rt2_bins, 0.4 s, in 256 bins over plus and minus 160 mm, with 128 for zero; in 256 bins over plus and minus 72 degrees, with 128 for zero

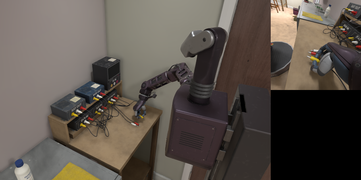R 356 -387 831, -32 16 -93, 59 80 -7, 1, tips 15 28 90, 16 47 92, 6 37 54, -8 34 49, -18 33 44. Base. Camera 56 538 1619, 30 -80 -51, -93 -37 3

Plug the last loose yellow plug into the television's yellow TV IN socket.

0 167 137 168 116 139 61 255 129 131 126 128 125 126 128 129 128 128 128 128 128 128 128 128 128 128
